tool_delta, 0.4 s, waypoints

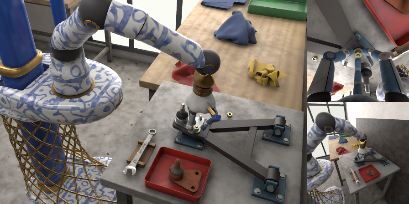R 146 726 782, -2 100 4, -99 -3 12, 24, tips 0 -20 146, 17 10 146, -17 10 146. Base. Camera 801, 0 62 78, 100 0 0

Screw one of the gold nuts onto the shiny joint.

R500499501500500501494t500504500i496498500m504498500 B500500500
